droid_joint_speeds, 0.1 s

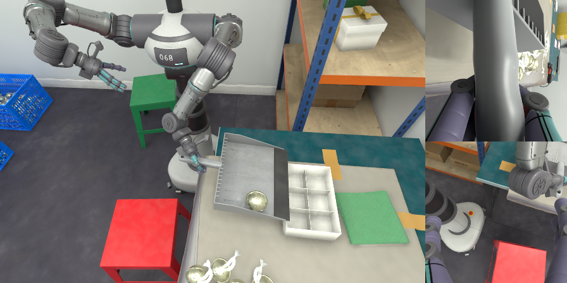R joints 143 40 46 96 -6 -70 3, 303 -82 356, -20 71 -67, 93 36 10, 83, tips 0 -50 96, 8 49 97, -8 49 97. L joints 108 1 34 91 60 75 122, 449 144 134, 67 55 -50, 59 3 81, 0, tips 0 -5 90, 8 7 92, -8 16 89. Torso joints 309. Camera 817 271 776, -59 -14 -79, -14 99 -7

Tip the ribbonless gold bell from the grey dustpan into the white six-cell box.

[0.00, 0.00, 0.00, 0.00, 0.00, 0.00, 0.00, 0.00, 0.000, 0.000, 0.000, 0.000, 0.000, 0.000, 0.000, 0.000, 0.000, 0.71, 0.80, 0.22, 0.59, 0.08, -0.49, -0.12, 1.00, 0.000, 0.000, 0.000, 0.000, 0.000, 0.000, 0.000, 0.000, 0.000, 0.000]
